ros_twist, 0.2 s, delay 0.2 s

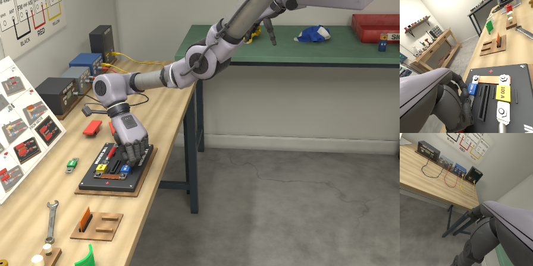R 408 -474 183, 0 0 -100, 100 0 0, 96, tips 15 -12 123, 26 105 124, 5 106 125, -16 106 122, -40 102 103. L 452 322 34, 0 0 -100, 92 -40 0, 4, tips 15 -33 108, 22 -60 109, 5 -44 74, -11 -40 66, -27 -38 59. Base. Camera -304 1189 704, 46 -76 -46, -86 -50 -3

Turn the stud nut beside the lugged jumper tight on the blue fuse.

right_twist: {linear: {x: 0.000, y: 0.000, z: 0.000}, angular: {x: 0.00, y: 0.00, z: 0.00}}
right_gripper: {position: 0.096}
right_thumb: {thumb_x: 0.000, thumb_y: 0.000, thumb_z: 0.000}
right_index: {index_x: 0.000, index_y: 0.000, index_z: 0.000}
right_middle: {middle_x: 0.000, middle_y: 0.000, middle_z: 0.000}
right_ring: {ring_x: 0.000, ring_y: 0.000, ring_z: 0.000}
right_little: {little_x: 0.000, little_y: 0.000, little_z: 0.000}
left_twist: {linear: {x: 0.003, y: 0.001, z: -0.001}, angular: {x: 0.01, y: 0.00, z: -0.09}}
left_gripper: {position: 0.002}
left_thumb: {thumb_x: 0.000, thumb_y: -0.017, thumb_z: 0.000}
left_index: {index_x: 0.000, index_y: 0.019, index_z: -0.004}
left_middle: {middle_x: 0.000, middle_y: 0.000, middle_z: 0.000}
left_ring: {ring_x: 0.000, ring_y: 0.000, ring_z: 0.000}
left_little: {little_x: 0.000, little_y: 0.000, little_z: 0.000}
cmd_vel: {linear: {x: 0.000, y: 0.000}, angular: {z: 0.00}}
